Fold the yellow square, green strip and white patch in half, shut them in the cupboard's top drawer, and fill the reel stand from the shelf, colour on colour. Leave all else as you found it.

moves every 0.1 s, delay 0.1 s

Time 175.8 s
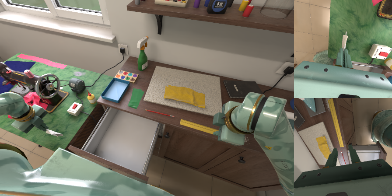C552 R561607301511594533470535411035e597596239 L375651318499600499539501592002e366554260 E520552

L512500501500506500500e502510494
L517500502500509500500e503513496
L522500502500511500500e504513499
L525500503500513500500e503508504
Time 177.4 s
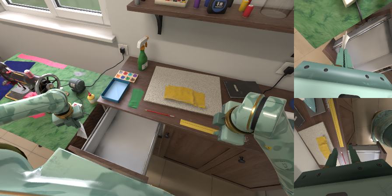C552 R561607301511594533470535411035e597596239 L415653322500600500591500542002e373566271 E520552

L520505496500514500500
L518506496500513500500
L518506495500513500500
L518506495500514499500
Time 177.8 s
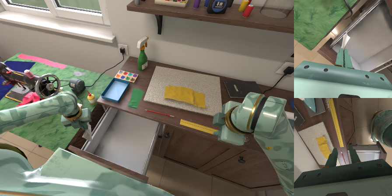C552 R561607301511594533470535411035e597596239 L423655321500600500597500523002e376573272 E520552

L518505495500514500500
L518505495500513500500e509515499
L518506494500513500500
L518506494500514500500
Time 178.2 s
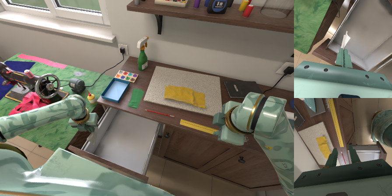C552 R561607301511594533470535411035e597596239 L431657318500600500600500503002e380578273 E520552

L518506495500514500500
L518506495500513500500
L517507495500513500500
L516508495500512500500
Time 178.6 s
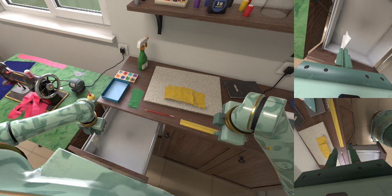C552 R561607301511594533470535411035e597596239 L439660316500600500598500482002e384584273 E520552

L512511495501510501500
L509515494501508502500
L505521494501506503500
L501524494502503504500
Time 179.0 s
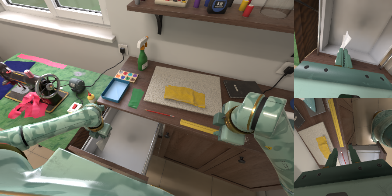C552 R561607301511594533470535411035e597596239 L444666314498600501595502468002e388589273 E520552

L498527494502501505500e513515491
L496528494502501505500
L496527494502501504500
L497522495502500504500
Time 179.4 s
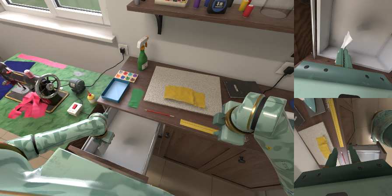C552 R561607301511594533470535411035e597596239 L443678312491600503593510466002e394595270 E520552

L498516496
L499509498501500502500
L499504499
hold
